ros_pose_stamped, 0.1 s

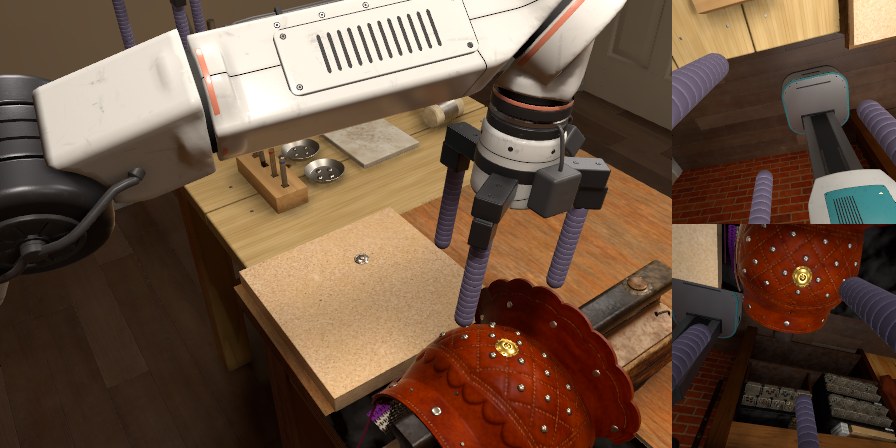R 645 -501 316, -15 0 -99, 86 -50 -13, 116. L 569 127 359, 0 0 -100, 0 -100 0, 116. Camera 309 -824 740, 38 69 -62, 85 -52 -6
right_pose: {position: {x: 0.6451, y: -0.5009, z: 0.3158}, orientation: {x: -0.863, y: -0.500, z: 0.063, w: 0.036}}
right_gripper: {position: 0.1160}
left_pose: {position: {x: 0.5686, y: 0.1267, z: 0.3589}, orientation: {x: -1.000, y: 0.000, z: 0.001, w: 0.001}}
left_gripper: {position: 0.1160}

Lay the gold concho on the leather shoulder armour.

finished: true
